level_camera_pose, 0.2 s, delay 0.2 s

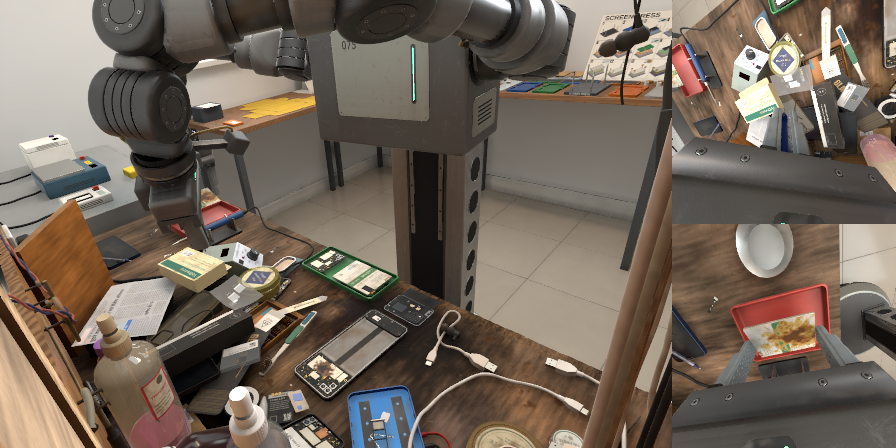R -375 355 884, 0 100 0, 73 0 69, 84. L -224 259 493, -7 94 33, 20 34 -92, 8. Base. Camera 425, -5 47 88, 99 11 0
R406589471500600500573500569084 L444565373493594533520534408008 B500500500

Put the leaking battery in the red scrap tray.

R406598471500600500572499569076 L444565373493594533520534408000
